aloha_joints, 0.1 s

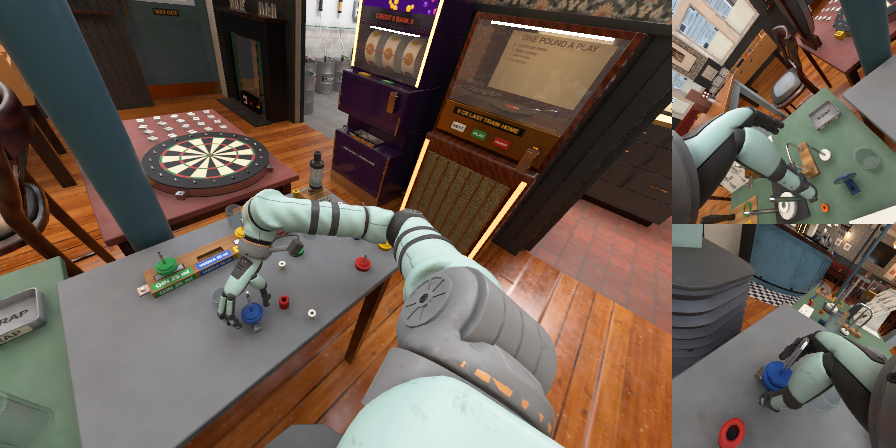R joints 35 61 -30 112 132 -93 -5, 364 -195 37, -34 4 -94, 12 99 0, 51, tips 12 7 104, 18 71 105, 4 71 105. L joints 97 75 -61 113 109 -101 93, 516 205 284, 0 0 -100, -100 0 0, 81, tips 13 10 103, 18 -89 104, 3 -90 105. Torso joints 233. Base. Head -52 37. Camera 118 -69 514, 40 -63 -67, -78 -61 11
[1.694, 1.307, -1.061, 1.971, 1.900, -1.762, 1.619, 1.00, 0.013, 0.010, 0.103, 0.018, -0.089, 0.104, 0.003, -0.090, 0.105, 0.615, 1.071, -0.527, 1.959, 2.302, -1.631, -0.096, 0.64, 0.012, 0.007, 0.104, 0.018, 0.071, 0.105, 0.004, 0.071, 0.105, 0.233, 0.000, 0.000, 0.000, -0.914, 0.648]

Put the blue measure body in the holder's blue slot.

[1.694, 1.307, -1.061, 1.971, 1.900, -1.762, 1.619, 1.00, 0.013, 0.010, 0.103, 0.018, -0.089, 0.104, 0.003, -0.090, 0.105, 0.616, 1.070, -0.527, 1.960, 2.301, -1.631, -0.095, 0.59, 0.012, 0.011, 0.104, 0.018, 0.068, 0.105, 0.004, 0.068, 0.105, 0.233, 0.000, 0.000, 0.000, -0.914, 0.648]
